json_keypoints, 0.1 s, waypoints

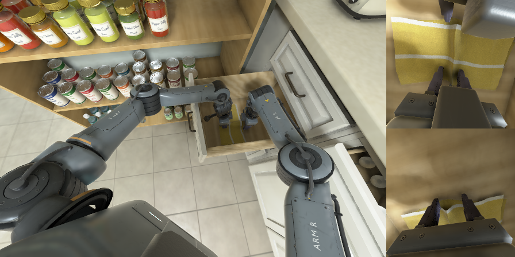R 632 -74 475, 8 -7 -99, -83 -56 -2, 53. L 570 31 468, 14 -22 -96, -84 -55 0, 36. Base. Head 31 69. Camera 208 29 1179, 31 19 -93, 52 -85 0
{"right": {"points": [622.9, -65.6, 594.3, 662.2, -54.0, 475.8, 601.8, -94.6, 474.2]}, "left": {"points": [553.4, 57.2, 583.4, 547.1, 15.3, 467.7, 593.8, 45.9, 467.6]}, "base": [0.0, 0.0, 0.000], "head": [0.548, 1.201]}

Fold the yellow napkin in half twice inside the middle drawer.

{"right": {"points": [621.8, -65.7, 594.1, 661.0, -53.9, 475.6, 600.8, -94.7, 473.9]}, "left": {"points": [550.7, 57.6, 578.8, 544.9, 16.2, 463.0, 590.6, 47.1, 462.8]}, "base": [0.0, 0.5, 0.000]}
